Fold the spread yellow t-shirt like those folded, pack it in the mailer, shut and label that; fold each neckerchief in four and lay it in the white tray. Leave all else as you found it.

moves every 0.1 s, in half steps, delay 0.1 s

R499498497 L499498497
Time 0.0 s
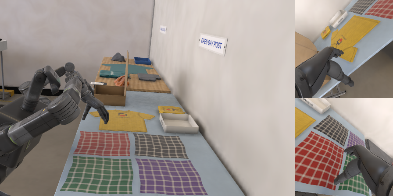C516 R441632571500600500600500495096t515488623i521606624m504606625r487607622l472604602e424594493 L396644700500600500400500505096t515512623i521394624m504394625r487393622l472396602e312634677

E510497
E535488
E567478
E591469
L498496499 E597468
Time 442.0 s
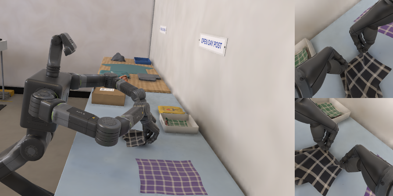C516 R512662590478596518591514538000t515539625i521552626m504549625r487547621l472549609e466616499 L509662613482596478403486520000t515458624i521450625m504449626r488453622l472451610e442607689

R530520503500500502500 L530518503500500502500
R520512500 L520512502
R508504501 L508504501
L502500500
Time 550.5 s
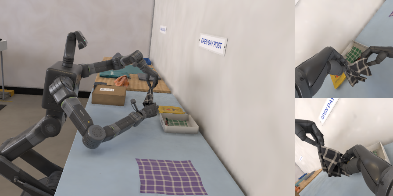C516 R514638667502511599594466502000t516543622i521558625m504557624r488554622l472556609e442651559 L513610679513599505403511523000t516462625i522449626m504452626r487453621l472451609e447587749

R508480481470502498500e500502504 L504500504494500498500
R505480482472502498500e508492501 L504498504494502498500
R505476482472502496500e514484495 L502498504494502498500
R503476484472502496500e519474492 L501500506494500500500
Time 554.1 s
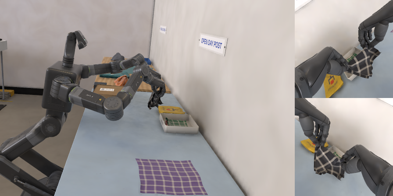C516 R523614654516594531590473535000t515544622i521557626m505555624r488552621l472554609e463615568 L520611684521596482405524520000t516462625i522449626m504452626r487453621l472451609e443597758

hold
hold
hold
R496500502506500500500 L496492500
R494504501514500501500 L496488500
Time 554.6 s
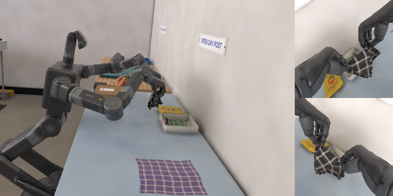C516 R523614654516594531590473535000t515544622i521557626m505555624r488552621l472554609e463615568 L520611684521596482405524520000t516462625i522449626m504452626r487453621l472451609e443597758

R490510501522500502500 L494480500
R490512501528500502500 L492476499
R490512505530500502500 L492474499
R487510507530500502500e481538482 L492474499
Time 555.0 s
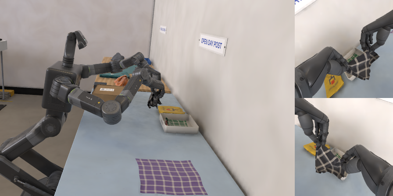C516 R521615655514589543590470532000t515544622i521557626m505555624r488552621l472554609e461620566 L519608684521596482405524520000t516462625i522449626m504452626r487453621l472451609e443595758

R487508509530500502500e481536482 L492474499
R487508509530500502500 L492472499
R489508513530500502500 L492474499
R489508515530500502500 L492474499
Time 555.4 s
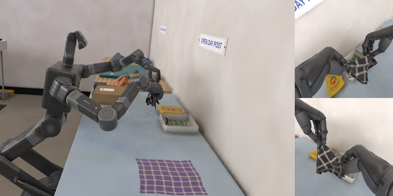C516 R519617657512579561591466525000t515544622i521557626m505555624r488552621l472554609e457628562 L518603683520596482405524520000t516462625i522449626m504452626r487453621l472451609e443593758

R486508519532500503500 L492474499
R486506521532500501500 L492474499
R488504521530500500500 L492474499
R488504523530500502500 L492474499
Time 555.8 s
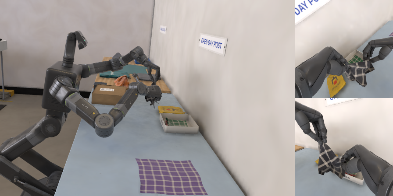C516 R517618661511564576591463517000t515544622i521557626m505555624r488552621l472554609e453637562 L517598683521596482405524520000t516462625i522449626m504452626r487453621l472451609e443591757

R486500523530500502500 L492474501e496482500
R486500525530500502500 L492474501
R486498527530500502500 L492474501
R488498529530500502500 L492474499
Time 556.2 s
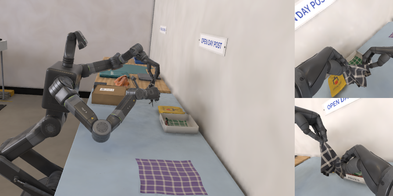C516 R515618666510548587592462510000t515544622i521557626m505555624r488552621l472554609e450646565 L516594683521596482405524520000t516462625i522449626m504452626r487453621l472451609e443587757

R490496525524500502500 L494480500
R493496517516500501500 L496484500
R495498510508500501500
hold
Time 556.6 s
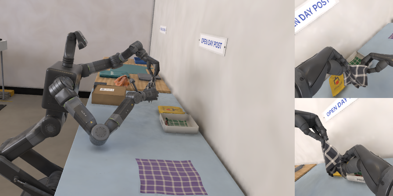C516 R513618671509533594593463504000t515544622i521557626m505555624r488552621l472554609e447654571 L515590683520596482405524520000t516462625i522449626m504452626r487453621l472451609e443586756

hold
hold
hold
hold
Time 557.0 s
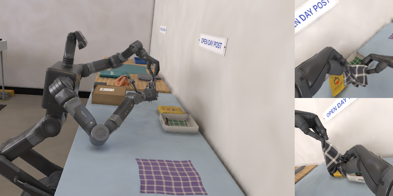C516 R513618672509531594593463503000t515544622i521557626m505555624r488552621l472554609e447654571 L515589683521596482405524520000t516462625i522449626m504452626r487453621l472451609e443585756

L498498498
hold
hold
hold
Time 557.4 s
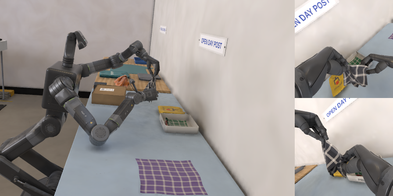C516 R513618671509531594593463503000t515544622i521557626m505555624r488552621l472554609e447654571 L515590683520596482405524520000t516462625i522449626m504452626r487453621l472451609e443585755

L496498500
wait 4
Rt501507497i499492497m499500500r500501500l500501500
Rt500496501i500501499m499506501r499508501l499508501
Rt500483503i500510500m500513502r500516500l500515501
Rt500480502i500513500m500514501r500513500l500512500
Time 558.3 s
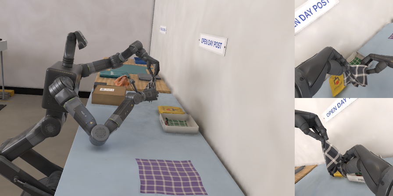C516 R513618671509532594593463503000t515544622i521557625m504556624r487554622l472556609e447654571 L515590683520596482405524520000t516462625i522449626m504452626r487453621l472451609e443585756

Rt500484501r500509499l500511499
Rm500504500r500505500l501506499
hold
Rr500502500
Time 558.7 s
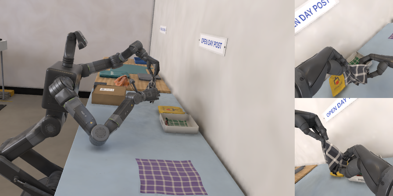C516 R513618671509532594593463503031t515524624i521570625m504570625r487569621l472572609e447654571 L515590683521596482405524520000t516462625i522449626m504452626r487453621l472451609e443585756

hold
hold
R497496494
R495496486496500500500
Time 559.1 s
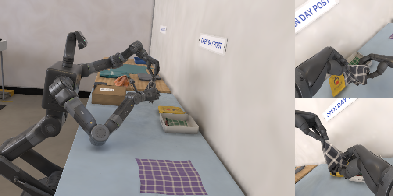C516 R513618671509532594593463503032t515523624i521570625m504570625r487571621l473573609e447654571 L515590683521596482405524520000t516462625i522449626m504452626r487453621l472451609e443585756

R496494474492500499500
R497490466488500497500
R497486464488500499500
R495484469486502501500
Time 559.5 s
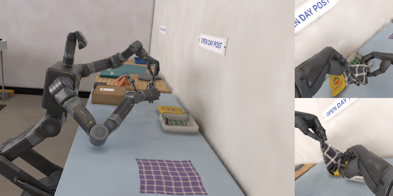C516 R513617667510536593593463505032t515523624i521570625m504570625r487571621l473573609e446652567 L515590683521596482405524520000t516462625i522449626m504452626r487453621l472451609e443585756

R492480477487504507500
R492476481487506511500e515462485
R493472485487506515500
R493466487485506517500
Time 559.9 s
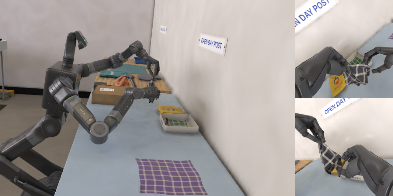C516 R512614662510544589594467506032t515523624i521570625m504570625r487571621l473573609e448646562 L515590683520596482405524520000t516462625i522449626m504452626r487453621l472451609e443585756

R493462489485506517500
R493458491487506517500
R493454493487508517500
R492446495487508517500
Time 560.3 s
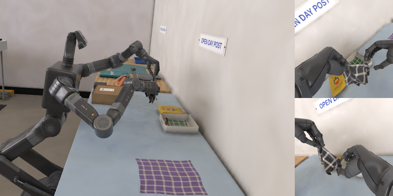C516 R511608659508554584598478504032t515523624i521570625m504570625r487571621l473573609e453636562 L515590683520596482405524520000t516462625i522449626m504452626r487453621l472451609e443585756

R492450497487506513500
R492460499489504511500
R494476500
R496486500
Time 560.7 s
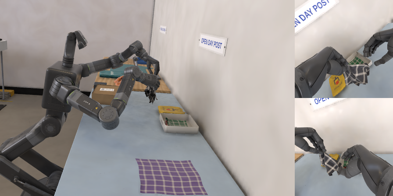C516 R510599658506562578599488501032t515523624i521570625m504570625r487571621l473573609e459626565 L515590683521596482405524520000t516462625i522449626m504452626r487453621l472451609e443585756

hold
R498496500500500500500
hold
R498498500t500497500i500503500m500504500r500503500l500504500
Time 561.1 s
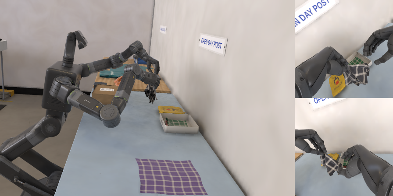C516 R510598658506562578599489501032t515523624i521570625m504570625r487571621l473573609e460624566 L515590683520596482405524520000t516462625i522449626m504452626r487453621l472451609e443585756

R502504500502498502500t500496500i500504500r500504500
R506512502501494506500
R510520503503490510500
R512526503503486514500
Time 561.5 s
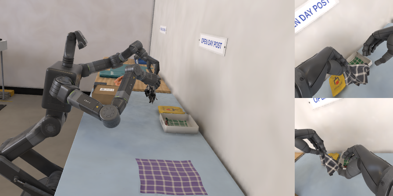C516 R510599658503562578600491503039t515520624i521574625m504574625r487574621l473576609e460625566 L515590683521596482405524520000t516462625i522449626m504452626r487453621l472451609e443585756

R514530503505486516500
R514528505505486514500
R512528505505486514500
R512528503505486514500
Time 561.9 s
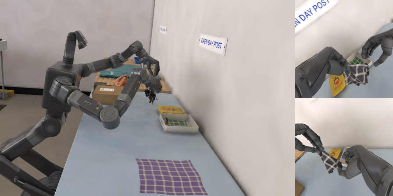C516 R513605659489560580599501512040t515519624i521574625m504574625r487575621l473576609e460627567 L515590683520596482405524520000t516462625i522449626m504452626r487453621l472451609e443585756

R514528503505486514500
R514528503503486514500
R510522505503488512500
R506516502501492508500
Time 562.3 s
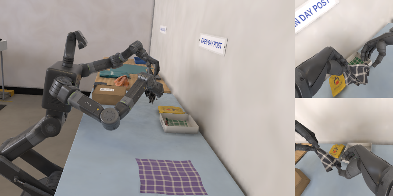C516 R515611660475556579597511522040t515519624i521574625m504574625r487575621l473576609e460630570 L515590683521596482405524520000t516462625i522449626m504452626r487453621l472451609e443585756

hold
hold
R498498502500500500500
hold
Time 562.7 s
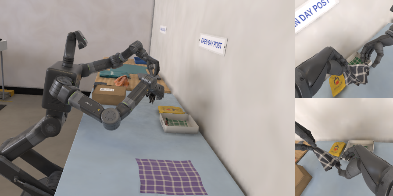C516 R516613660470554579595515526040t515519624i521574625m504574625r487575621l473576609e460630571 L515590683521596482405524520000t516462625i522449626m504452626r487453621l472451609e443585756

hold
hold
R492488497498506498500
R484478497496512496500
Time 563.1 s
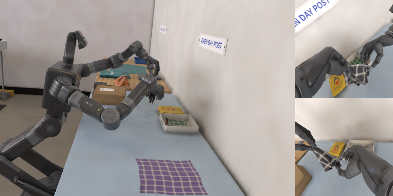C516 R516613660470554579595515526040t515519624i521574625m504574625r487575621l473576609e460630571 L515590683521596482405524520000t516462625i522449626m504452626r487453621l472451609e443585756

R480468496494518496500
R478464498492522495500
R478462498493524493500
R480468500493524493500
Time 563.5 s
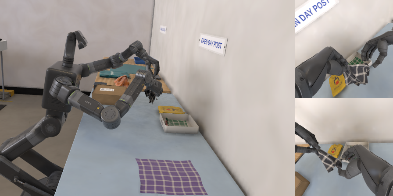C516 R513607660483558580598512512040t515519624i521574625m504574625r487575621l473576609e460628569 L515590683521596482405524520000t516462625i522449626m504452626r487453621l472451609e443585756

R484474501493524493500
R488478501491524493500
R488482499491524493500
R490488501493522493500
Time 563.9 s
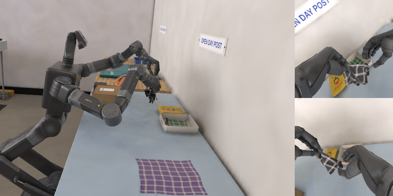C516 R511603659499563578600508495040t515519624i521574625m504574625r487575621l473576609e461623568 L515590683520596482405524520000t516462625i522449626m504452626r487453621l472451609e443585756

R493494507494516496500
R499500516496510498500e509488513
R502504528
R503506536
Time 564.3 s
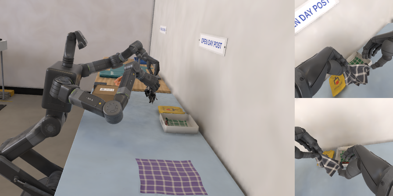C516 R511602661509566575599505484040t515519624i521574625m504574625r487575621l473576609e463620570 L515590683520596482405524520000t516462625i522449626m504452626r487453621l472451609e443585756

R503510538
R503514532
R500516522
R499512512
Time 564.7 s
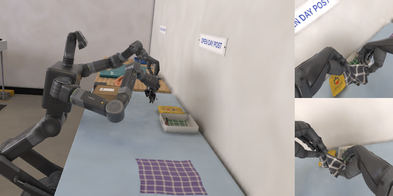C516 R512605668509566575599505484040t515519624i521574625m504574625r487575621l473576609e465620575 L515590683521596482405524520000t516462625i522449626m504452626r487453621l472451609e443585756

R498506504
R498500502
R498498500
hold
hold
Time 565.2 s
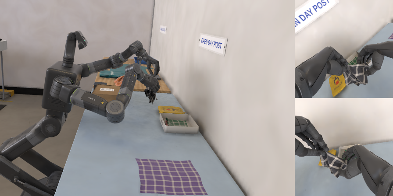C516 R512606670509566575599505485040t515519624i521574625m504574625r487575621l473576609e465622577 L515590683521596482405524520000t516462625i522449626m504452626r487453621l472451609e443585756

hold
hold
R498498498
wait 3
Rt500505500i500495500m500495500r500495500l500495500
hold
Ri500495500m500495500r500495500l500495500
Rt500504500i500495500m500495500r500495500l500495500
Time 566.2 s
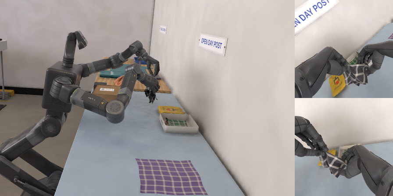C516 R512606669509566575599505484033t515523624i521571625m504570625r487571621l473573609e465622576 L515590683521596482405524520000t516462625i522449626m504452626r487453621l472451609e443585756

Ri500495500m500495500r500495500l500495500
Rt500503500i500495500m500495500r500495500l500495500
Rt500503500i500495500m500495500r500495500l500495500
Rt500504500i500495500m500495500r500495500l500495500
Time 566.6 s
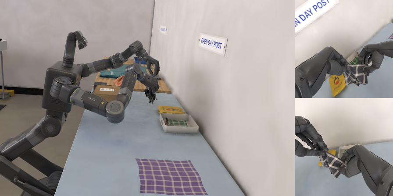C516 R512606669509566575599505484023t515526624i521565625m504564625r487565621l472567609e465622576 L515590683521596482405524520000t516462625i522449626m504452626r487453621l472451609e443585756

Ri500495500m500495500r500495500l500495500
Rt500504500i500495500m500495500r500495500l500495500
Rt500504500i500495500m500495500r500495500l500495500
Rt500504500i500494500m500495500r500495500l500495500
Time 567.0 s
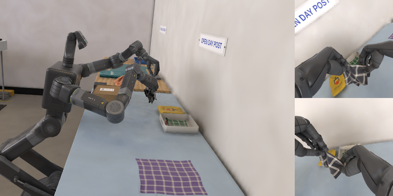C516 R512606669509566575599505484013t515530624i521558626m504558625r487558622l472560609e465622576 L515590683521596482405524520000t516462625i522449626m504452626r487453621l472451609e443585756

Rt500504500i500494500m500495500r500495500l500495500
Rt500504500i500494499m500495500r500495500l500495500
Rt500504500i500494498m500494499r500495500l500495500
Rt500505500i500495499m500495500r500495500l501495500
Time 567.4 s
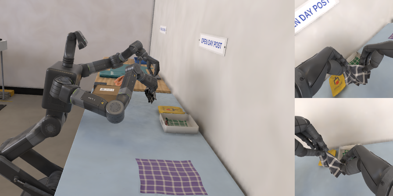C516 R512606669509566575599505484001t515535624i521551626m504552626r487552622l472554609e465622576 L515590683521596482405524520000t516462625i522449626m504452626r487453621l472451609e443585756

Rt500506500
Rt500507500
Rt500507498i500497499m500497499
Rt501514495i499493497m500496497
